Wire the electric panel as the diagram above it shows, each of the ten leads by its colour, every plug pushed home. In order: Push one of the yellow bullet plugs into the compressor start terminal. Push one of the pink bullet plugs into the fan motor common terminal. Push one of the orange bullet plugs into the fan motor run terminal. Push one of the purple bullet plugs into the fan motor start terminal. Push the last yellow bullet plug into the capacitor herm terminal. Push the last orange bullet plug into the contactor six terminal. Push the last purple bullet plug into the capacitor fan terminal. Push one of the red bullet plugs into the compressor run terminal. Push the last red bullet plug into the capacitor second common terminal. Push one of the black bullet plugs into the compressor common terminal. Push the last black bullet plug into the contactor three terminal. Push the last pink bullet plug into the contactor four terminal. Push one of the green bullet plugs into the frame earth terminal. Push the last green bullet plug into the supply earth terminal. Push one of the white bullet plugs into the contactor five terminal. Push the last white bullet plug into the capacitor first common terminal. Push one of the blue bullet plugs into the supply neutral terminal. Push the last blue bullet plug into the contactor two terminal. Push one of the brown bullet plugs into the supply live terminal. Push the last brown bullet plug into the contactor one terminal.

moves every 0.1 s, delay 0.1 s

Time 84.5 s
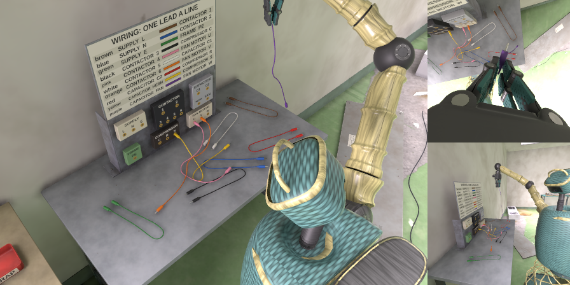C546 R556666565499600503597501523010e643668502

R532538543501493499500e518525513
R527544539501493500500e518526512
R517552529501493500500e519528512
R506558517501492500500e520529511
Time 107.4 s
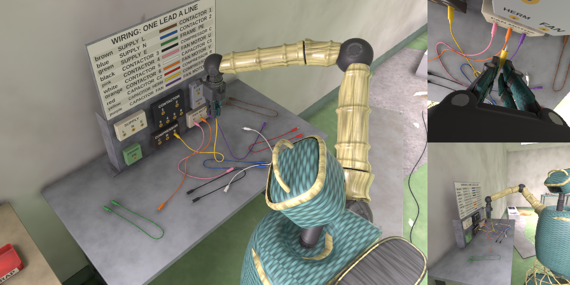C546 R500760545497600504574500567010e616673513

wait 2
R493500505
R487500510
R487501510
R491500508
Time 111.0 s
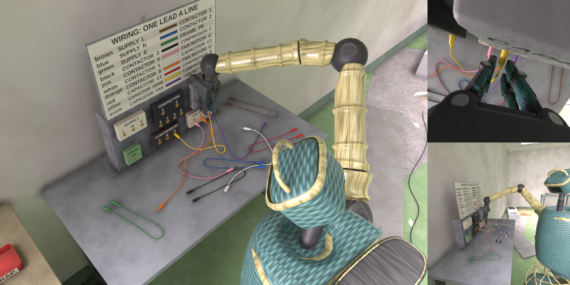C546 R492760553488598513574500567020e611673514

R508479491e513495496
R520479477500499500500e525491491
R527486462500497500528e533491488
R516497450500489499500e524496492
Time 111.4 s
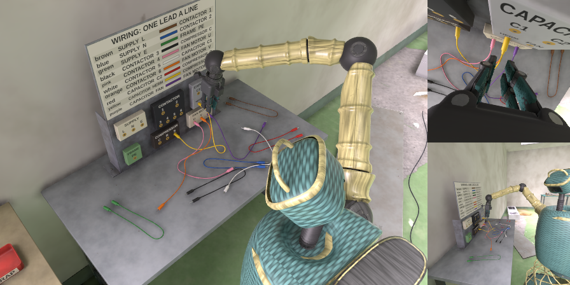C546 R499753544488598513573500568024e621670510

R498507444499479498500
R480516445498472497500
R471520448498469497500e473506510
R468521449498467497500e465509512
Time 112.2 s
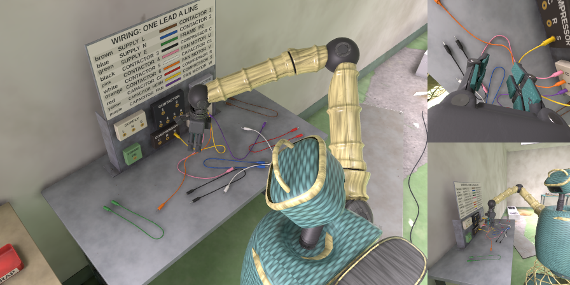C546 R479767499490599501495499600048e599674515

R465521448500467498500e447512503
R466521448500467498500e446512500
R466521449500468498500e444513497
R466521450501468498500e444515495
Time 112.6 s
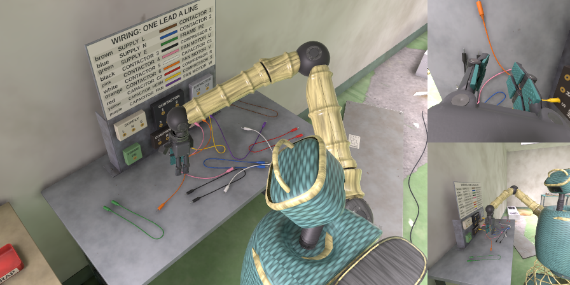C546 R464775478495600497449500586048e576678515

R468520453501470499500e447515493
R475516461501476499500e457513492
R483511473501483500500
R491506486500491500500
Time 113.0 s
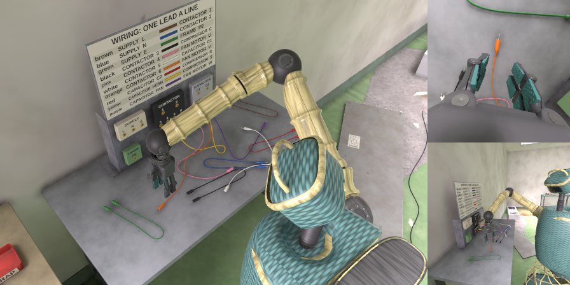C546 R453783461498600498421500561048e557683512

hold
hold
hold
hold
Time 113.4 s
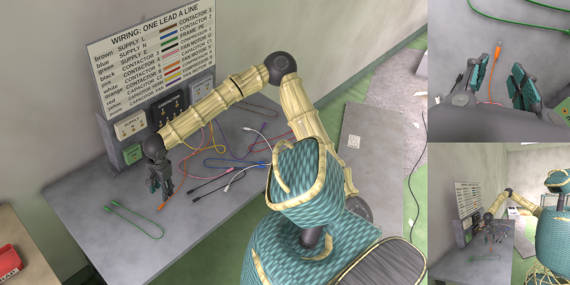C546 R452783460498600497420500560048e555684511

hold
R501500501
hold
hold
hold
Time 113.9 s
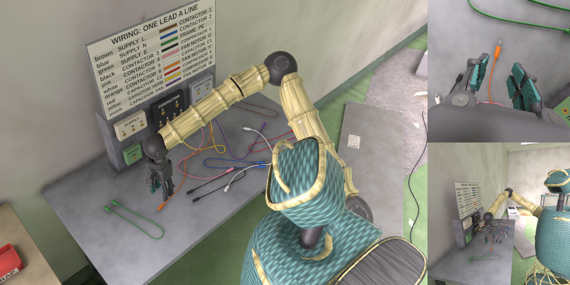C546 R453783461498600497420500560048e556684512

R502509499500499500475
R503518499
R503524498e495510505
R503524498500499500500e495511505
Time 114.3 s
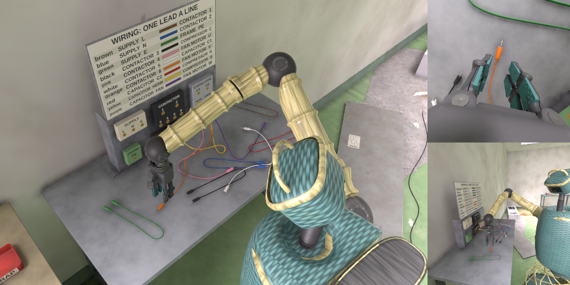C546 R454789460498600497420500560023e554686513

R502520499e496509504
R501515499
R500509499
R500505499
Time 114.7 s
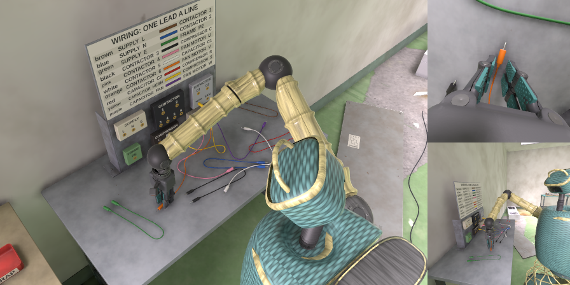C546 R454797460498600497419500559023e552689513

R500502499
hold
hold
R500502500500500501490
R500502500500500501490
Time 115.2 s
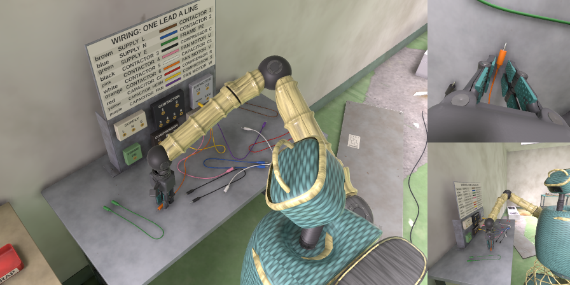C546 R454797460498600498419500559022e552689513

R499502500499500500478
hold
hold
hold
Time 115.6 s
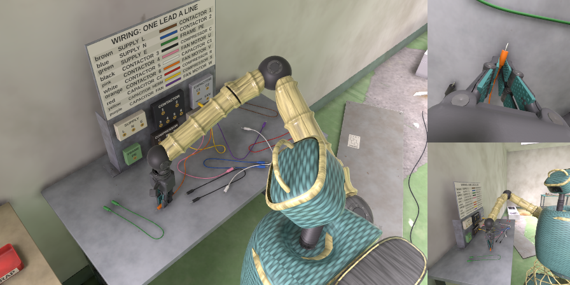C546 R454797460498600497419500559010e552690514

R500494500
R500481500
R506470509500508500500e518484499
R515465525501522500500e534479502
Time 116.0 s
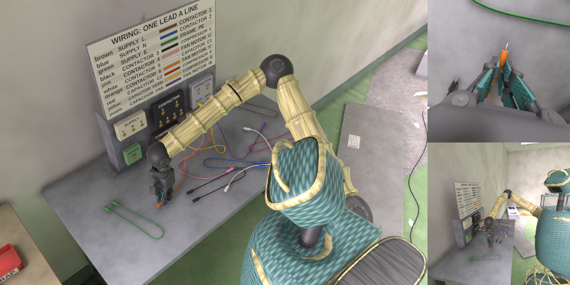C546 R456788463498600497425500566010e556686513

R523466541500533500500e545477503
R528470548499539500500e549476501
R529473551500543499500e549477499
R530474551500543499500e546479496
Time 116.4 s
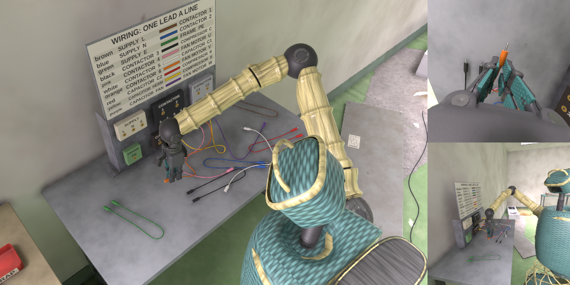C546 R466776481496600499468500595010e577676514

R530473551500543499500e544480493
R530473552500543499500e541481491
R530473552500543499500e537482490
R529474552501544499500e534483489
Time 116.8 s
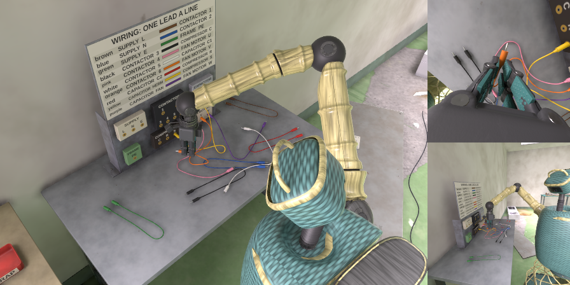C546 R481763506496600501539501592010e596668510

R523478552501540498500e523487490
R512485551500533499500e509493494
R499493544500522499500e495498499
R488502532501511499500e485504503
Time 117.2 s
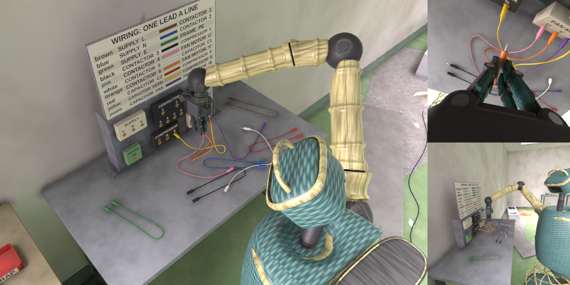C546 R486758524497600501572501569010e602665508

R486506519
hold
R498500501
hold
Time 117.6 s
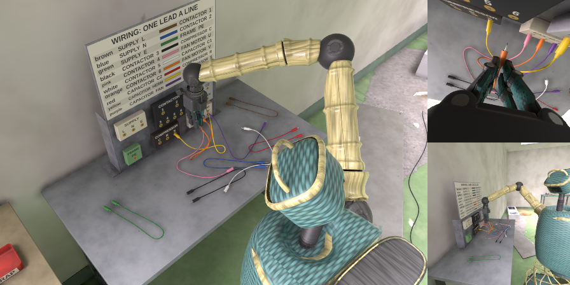C546 R483759529498600503574500567010e598666509

hold
R498501499
R499500499
R497500502
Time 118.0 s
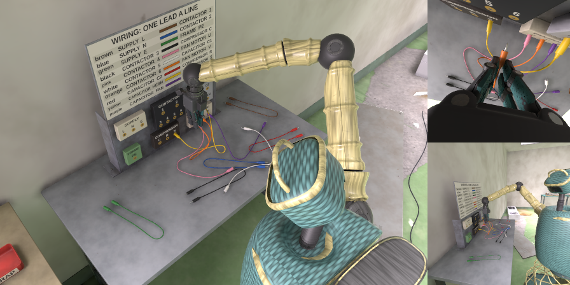C546 R482759529498600503574500567010e598666509

R490501507501500501500
R486502509502500502500
R489501508
R494499507
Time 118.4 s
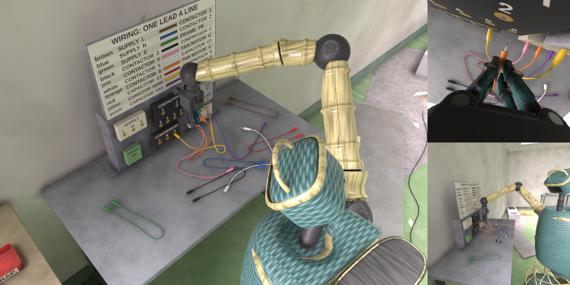C546 R478760533497600504574500567010e594667509

R495499507
R494500506
R493501505
R494500504
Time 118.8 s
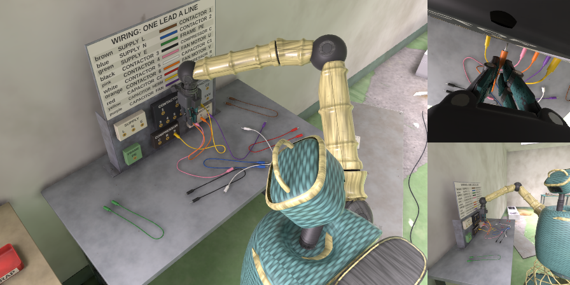C546 R476760535497600504574500567010e591668510

hold
hold
R499500501
Re501503503
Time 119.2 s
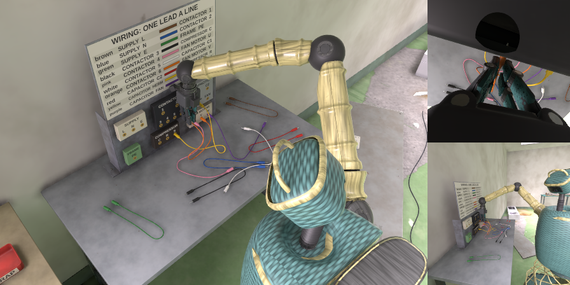C546 R475760536496600504574500567010e591668510

hold
hold
R498500501503500503500
R497501502506500506500
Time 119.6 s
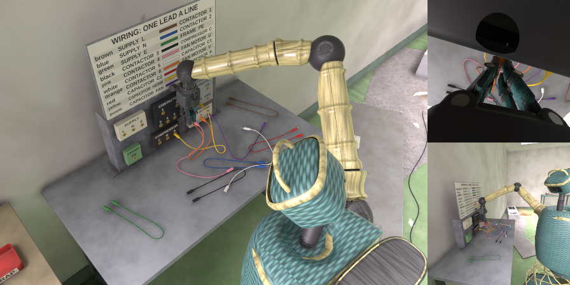C546 R475760536494600507574500567010e591668510

R497500502506500506500
R496498503506500505500
R493498506504500504500
R491497509
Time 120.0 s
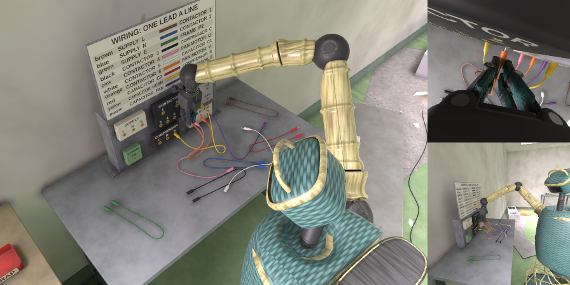C546 R475760536490599512574499567010e593666509

R492499508
R495499505
hold
hold
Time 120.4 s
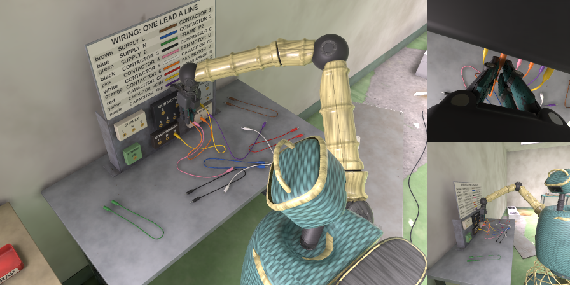C546 R474760538489599512574500567010e593667509

R498499501
R500500499
hold
R500499499
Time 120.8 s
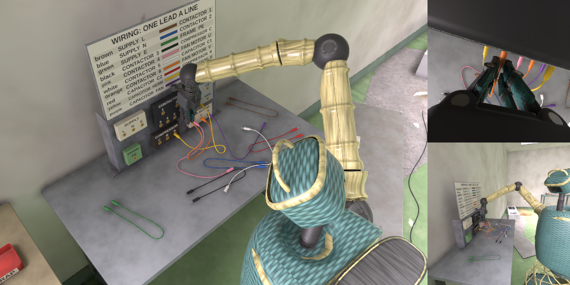C546 R474760537488598513574500567010e593666509

R501499499
hold
R501499499500500500510
hold
hold
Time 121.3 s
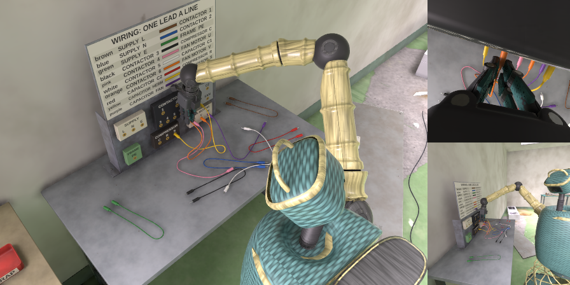C546 R474760537488598513574500567015e594666509

hold
R500498500
R502489497e506498499
R507479490e512494495
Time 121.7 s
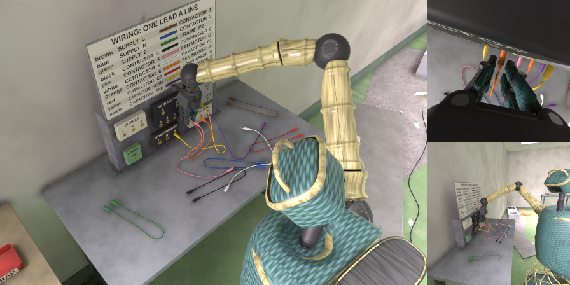C546 R474759537488598513574500567020e595666508

R521479477e524488490
R535487469500502500527e535485487
R547498479499509499500e541488489
R554509497498516498500e541495492
